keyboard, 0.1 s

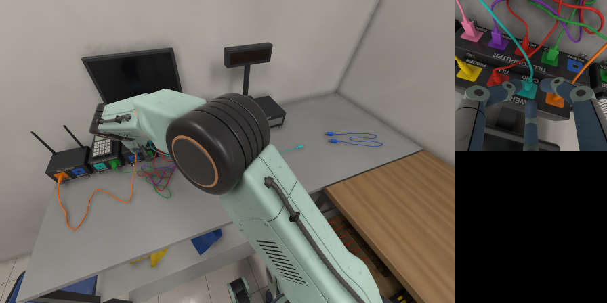R -312 468 494, -11 80 59, -99 -7 -10, 28, tips 0 -22 146, 20 11 147, -19 11 146. Base. Head -21 47. Camera 603, 0 73 68, 100 0 0

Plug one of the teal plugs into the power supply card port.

> f1 w2 i2 q3 x1
